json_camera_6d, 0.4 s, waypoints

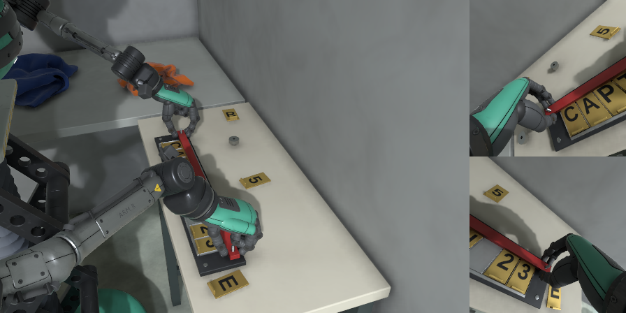R -1 163 781, 2 82 58, 95 -19 25, 17, tips 14 27 125, 23 60 125, 6 60 126, -10 43 56, -22 42 50. L -135 -64 1107, 2 82 58, -95 20 -25, 17, tips 15 -28 124, 24 -60 126, 6 -61 125, -10 -42 56, -22 -41 51. Camera 608, 0 -82 -57
{"right": {"position": [-0.001, 0.163, 0.781], "rotation": [-0.314, -0.543, 0.779, 0.949, -0.193, 0.247], "gripper": 0.017, "thumb": [0.014, 0.027, 0.125], "index": [0.023, 0.060, 0.125], "middle": [0.006, 0.060, 0.126], "ring": [-0.010, 0.043, 0.056], "little": [-0.022, 0.042, 0.050]}, "left": {"position": [-0.135, -0.064, 1.107], "rotation": [0.316, 0.543, -0.778, -0.949, 0.196, -0.248], "gripper": 0.017, "thumb": [0.015, -0.028, 0.124], "index": [0.024, -0.060, 0.126], "middle": [0.006, -0.061, 0.125], "ring": [-0.010, -0.042, 0.056], "little": [-0.022, -0.041, 0.051]}}

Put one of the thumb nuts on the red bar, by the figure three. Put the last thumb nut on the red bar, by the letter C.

{"right": {"position": [-0.001, 0.163, 0.781], "rotation": [-0.313, -0.543, 0.779, 0.950, -0.193, 0.247], "gripper": 0.037, "thumb": [0.015, 0.020, 0.125], "index": [0.023, 0.072, 0.125], "middle": [0.005, 0.073, 0.126], "ring": [-0.010, 0.041, 0.061], "little": [-0.021, 0.040, 0.055]}, "left": {"position": [-0.135, -0.064, 1.107], "rotation": [0.316, 0.543, -0.778, -0.949, 0.196, -0.248], "gripper": 0.036, "thumb": [0.015, -0.020, 0.124], "index": [0.024, -0.072, 0.126], "middle": [0.006, -0.072, 0.125], "ring": [-0.010, -0.041, 0.062], "little": [-0.021, -0.040, 0.054]}}
